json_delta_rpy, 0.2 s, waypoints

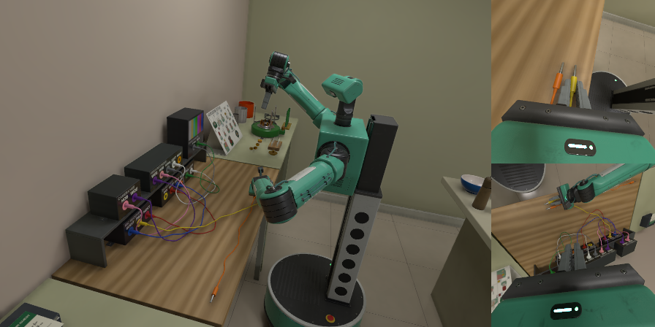R 409 92 453, 15 34 -93, 0 94 35, 5. L 366 141 16, 8 -70 -71, -99 -12 0, 12. Base. Camera 157 1436 785, 21 -89 -42, -96 -26 8

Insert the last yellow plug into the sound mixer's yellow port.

{"right": {"position": {"x": 0.5, "y": 0.3, "z": -0.1}, "grip": 0.07}, "left": {"position": {"x": 1.2, "y": -0.6, "z": -1.7}, "rotation": {"roll": 0.1, "pitch": -0.1, "yaw": 0.0}, "grip": 0.00}}
